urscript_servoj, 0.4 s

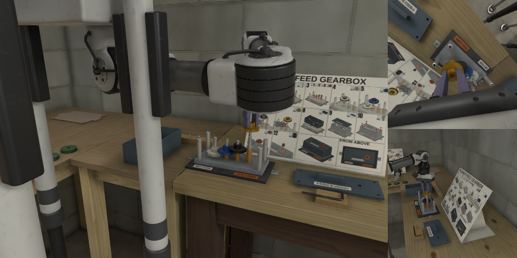R joints 108 89 -81 130 95 -97 -33, 506 -249 148, 0 1 -100, -82 57 0, 20. Torso joints 642. Base. Camera -321 -452 399, 86 41 -31, 42 -91 -1
servoj([1.8844, 1.5597, -1.4161, 2.2697, 1.6665, -1.6916, -0.5715])
rq_move(208)
set_torso([0.642])
set_base([0.000, 0.000, 0.0000])

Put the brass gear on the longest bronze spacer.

servoj([1.8891, 1.5467, -1.4391, 2.2732, 1.6410, -1.6838, -0.5759])
rq_move(255)
set_base([0.000, 0.000, 0.0001])
